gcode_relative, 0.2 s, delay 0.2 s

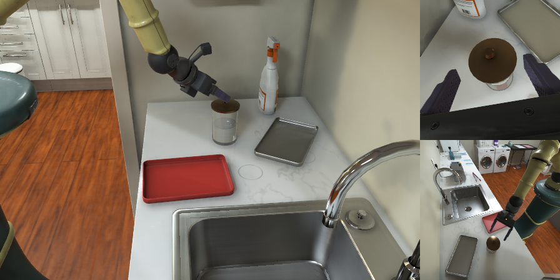R 656 195 182, 62 44 -65, 58 -82 0, 87. Camera 556 -769 647, 7 83 -55, 100 -9 0

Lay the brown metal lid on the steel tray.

G91 G1 X0.0 Y2.6 Z0.2 A0.0 B0.0 C0.1 S84.0
